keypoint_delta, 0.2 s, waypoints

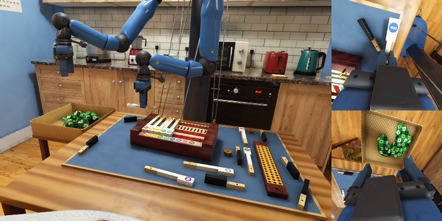R -465 174 1002, 0 100 0, -15 0 99, 94. L -100 322 984, 0 100 0, 23 0 97, 11. Base. Camera 401, 1 33 94, 100 -3 0

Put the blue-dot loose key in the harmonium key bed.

R500500500 L519460473497501496508501505 B500500500
